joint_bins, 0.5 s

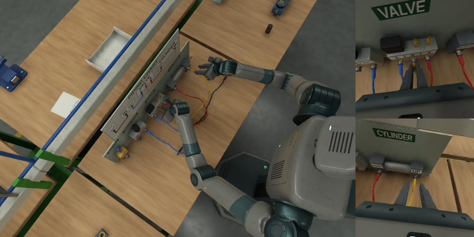R joints 0 35 -2 111 18 -66 28, 605 -462 112, 67 -14 -73, -20 -98 0, 34. L joints 42 -10 -56 63 9 -74 43, 703 -156 74, 48 -10 -87, -21 -98 0, 10. Torso joints 928. Base. Camera 397 246 1467, 15 -27 -95, -93 -37 -4

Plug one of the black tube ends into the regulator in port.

115 101 140 154 78 85 169 67 106 141 128 194 88 63 184 68 128 128 128 128
